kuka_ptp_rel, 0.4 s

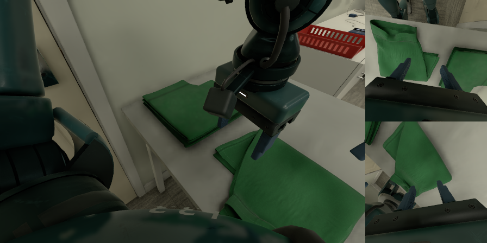R joints 116 40 -102 99 -55 88 -167, 415 -132 942, -18 19 -96, 68 -69 -26, 54. L joints 147 26 -118 124 -48 66 55, 310 70 951, 7 -2 -100, 39 92 0, 75. Torso joints 245. Base. Head 35 45. Camera 96 47 1175, 58 40 -71, 57 -82 0

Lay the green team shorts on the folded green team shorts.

R: PTP_REL {A1 0.00, A2 -0.11, A3 0.00, A4 -0.05, A5 0.01, A6 0.01, A7 0.05}
L: PTP_REL {A1 0.00, A2 0.12, A3 -0.05, A4 0.06, A5 -0.04, A6 -0.01, A7 -0.05}
SET_base({forward 0.1, left -5.2, turn_left 3.56})
